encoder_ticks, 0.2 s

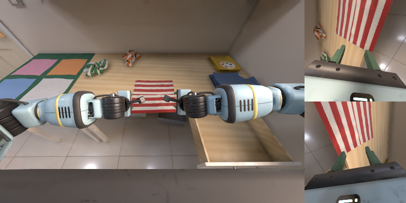R joints 114 39 -109 122 30 -71 8, 540 -131 880, 71 8 -70, 71 0 71, 59. L joints 98 38 -90 122 27 -81 -2, 531 115 878, 70 -7 -71, -72 0 -70, 59. Torso joints 407. Base. Head 0 52. Camera 189 0 1306, 62 0 -78, 0 -100 0
3347,2487,810,3435,2387,1238,2144,59,3160,2478,1022,3437,2355,1128,2021,59,407,0,0,2048,2048,2634

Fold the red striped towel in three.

3298,2490,786,3489,2256,1179,2206,60,3114,2485,985,3490,2224,1097,2073,59,407,0,0,2048,2048,2634
